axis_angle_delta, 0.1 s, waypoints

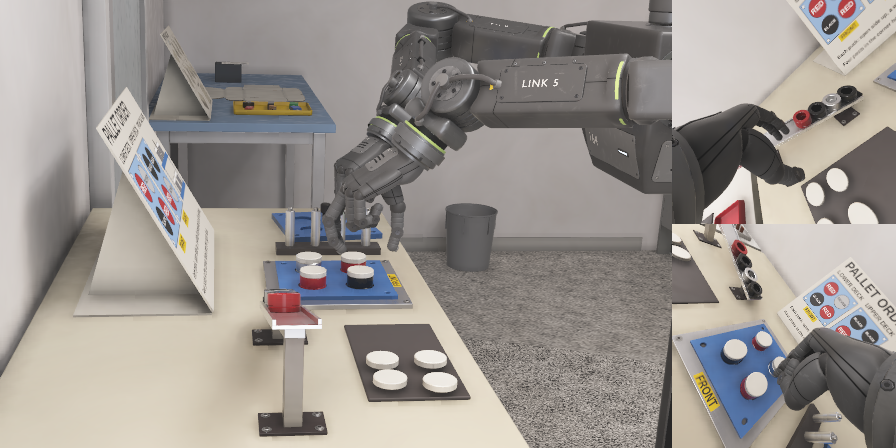R 502 -52 110, 2 4 -100, 91 41 4, 0, tips 17 37 67, 15 40 105, 5 37 62, -8 34 56, -19 32 50. L 542 306 166, 0 0 -100, -100 0 0, 49, tips 12 -8 105, 20 -70 105, 5 -70 105, -8 -34 55, -18 -33 50. Camera 706 1355 476, -12 -96 -26, -99 11 3

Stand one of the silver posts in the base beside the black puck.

right position: 0.0 -1.2 0.1; rotation: -0.87 0.39 0.29 2.7; thumb: 0.0 0.0 0.0; index: 0.0 0.0 0.0; middle: 0.0 0.0 0.0; ring: 0.0 0.0 0.0; little: 0.0 0.0 0.1
left position: 0.0 0.0 0.0; rotation: 0.94 -0.18 -0.27 0.3; gripper: 4.9; thumb: 0.0 0.0 0.0; index: 0.0 0.0 0.0; middle: 0.0 0.0 0.0; ring: 0.0 0.0 0.0; little: 0.1 0.0 -0.1
